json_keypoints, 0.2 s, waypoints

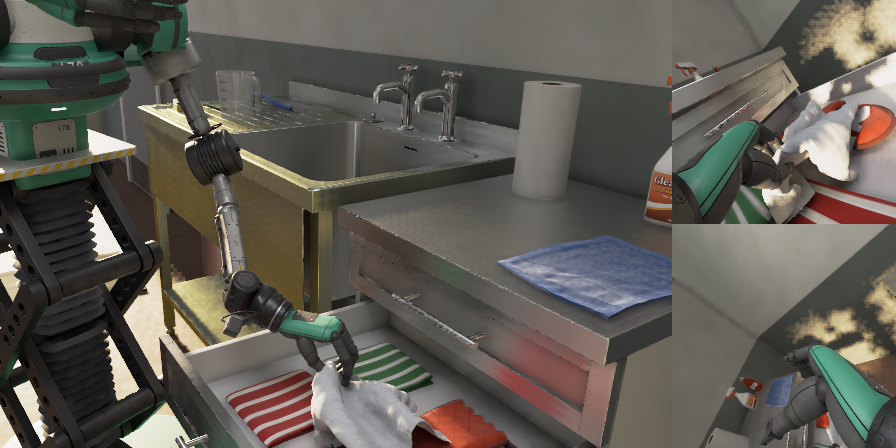R 485 -100 674, 32 94 -12, 94 -33 -12, 96, tips 15 -12 123, 21 106 124, 4 106 125, -13 107 122, -28 104 102. L 558 153 65, 46 11 -88, -80 -37 -47, 0, tips 19 -41 124, 21 -55 123, 4 -44 115, -10 -41 109, -22 -44 101. Camera 1075 -545 651, -57 75 -34, 79 61 1
{"right": {"points": [446.5, -213.3, 688.5, 430.5, -81.2, 681.4, 539.0, -119.7, 667.6], "thumb": [15.0, -12.0, 123.1], "index": [21.1, 105.6, 124.2], "middle": [4.0, 106.3, 125.3], "ring": [-12.5, 106.7, 121.6], "little": [-28.1, 104.4, 102.2]}, "left": {"points": [502.7, 138.9, 170.9, 549.8, 148.9, 60.5, 565.8, 156.3, 69.8], "thumb": [19.0, -41.0, 123.9], "index": [21.4, -55.3, 123.5], "middle": [4.4, -43.8, 114.8], "ring": [-10.4, -40.6, 109.5], "little": [-22.1, -44.4, 100.7]}}

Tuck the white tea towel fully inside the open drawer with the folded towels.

{"right": {"points": [446.6, -213.2, 688.5, 430.6, -81.1, 681.4, 539.1, -119.6, 667.5]}, "left": {"points": [478.0, 149.0, 150.5, 523.0, 158.7, 39.2, 539.2, 166.1, 48.1], "thumb": [19.1, -47.3, 121.4], "index": [20.4, -44.5, 118.6], "middle": [4.9, -43.1, 114.6], "ring": [-10.3, -41.9, 110.1], "little": [-22.1, -44.7, 101.1]}}
